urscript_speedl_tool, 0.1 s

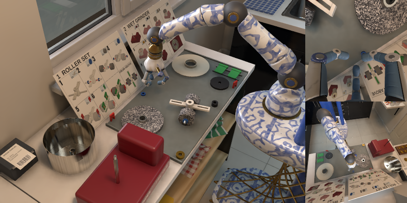R 11 992 1214, -3 100 0, -97 -3 22, 32, tips 0 -27 134, 19 11 131, -19 11 131. Base. Camera 1961, 1 67 74, 100 -1 0

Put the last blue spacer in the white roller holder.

speedl(in_tool([-0.030, 0.091, 0.063, -0.10, -0.04, 0.46]), a=5)
rq_move(194)
set_thumb([0.000, 0.054, 0.000])
set_index([0.000, 0.000, 0.000])
set_middle([0.014, -0.002, -0.003])
set_base([0.000, 0.000, 0.00])
